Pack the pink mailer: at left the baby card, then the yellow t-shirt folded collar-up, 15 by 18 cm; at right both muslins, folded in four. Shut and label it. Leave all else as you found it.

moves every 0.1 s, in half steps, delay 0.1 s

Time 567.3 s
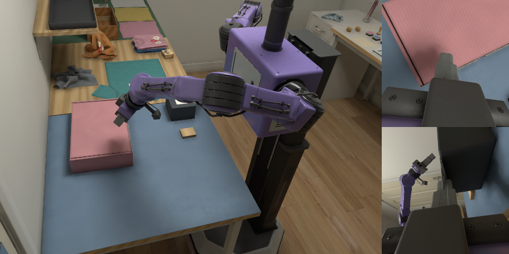C539 R521702549423500436500600500000e578627618 L448685473451585518534500594000e528602409

R509490502
R509486502
R507484503
R505484503
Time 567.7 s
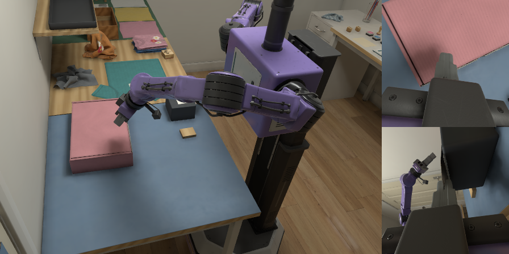C539 R523700550423500436500600500000e579624618 L448685473451585518534500594000e528602409

R505486503
hold
hold
hold
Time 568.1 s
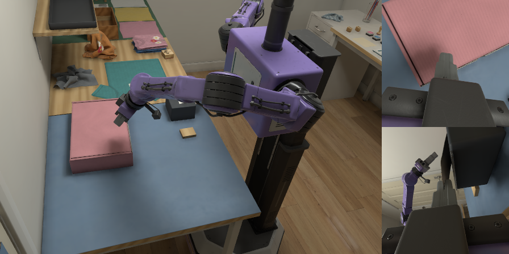C539 R524698550423500436500600500000e579622617 L448685473451585518534500594000e528602409

hold
R497480507500496500500
R493460514500492500500
R486446519500488500500
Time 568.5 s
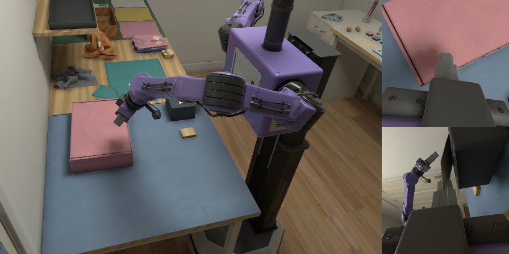C539 R523695551425500434500600500000e578618617 L448685473451585518534500594000e528602409

R480446520500484500500
R471452518500482500500
R460462516500480500500e474460495
R446472513500480502500e472478502
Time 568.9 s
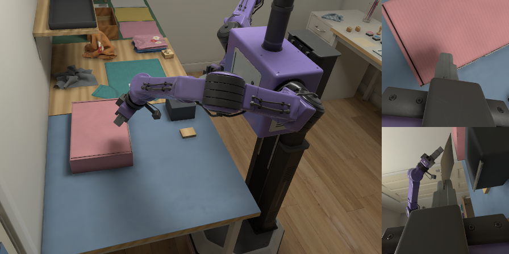C539 R519687555432501427501600500000e575607616 L448685473451585518534500594000e528602409

R436478509498480502500
R429482504498484502500
R429484500500486500500
R431488492500490500500
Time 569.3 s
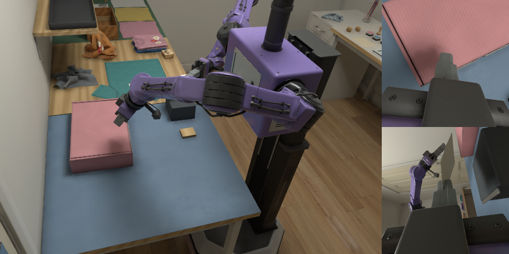C539 R507683556441500419500600500000e570607617 L448685473451585518534500594000e528602409

R433492483500494500500
R433496473500496500500e471526516
R432498465e462530516
R428498460
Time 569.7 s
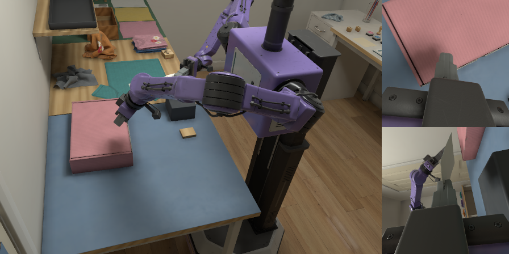C539 R494682552445500417500600500000e564611620 L448685473451585518534500594000e528602409

R428500456502500498500
R429500453
R431500453502498498500
R440500455
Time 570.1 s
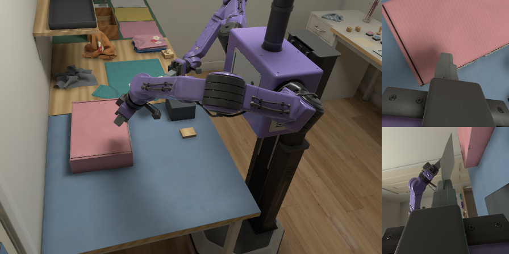C539 R481682544445501416501600500000e557619622 L448685473451585518534500594000e528602409

R447498462
R461500471e466516505
R476500480
R487500488
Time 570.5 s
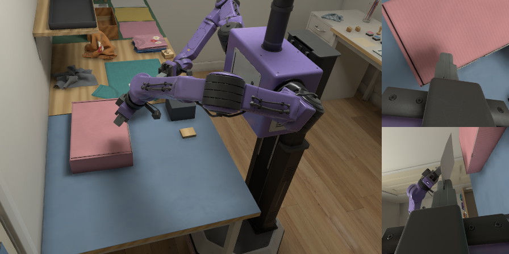C539 R474682538446501416501600501000e550623623 L448685473451585518534500594000e528602409

hold
hold
hold
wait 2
R494500493
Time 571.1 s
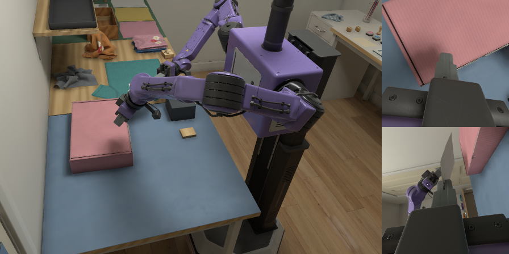C539 R473682537446501416501600501000e549624623 L448685473451585518534500594000e528602409

R487500486502502500500
R476502472502504498500
R466502462502506498500
R455502448502508498500
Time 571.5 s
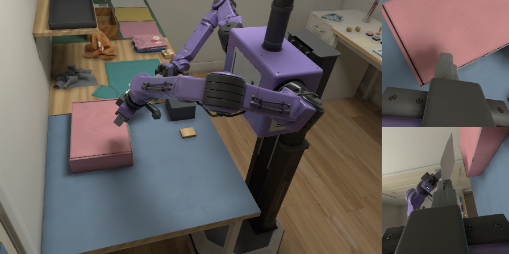C539 R469682533444502417502600501000e546626623 L448685473451585518534500594000e528602409

R447502441502512498500
R442502436502512498500
R442502434502512498500
R442504434504512497500
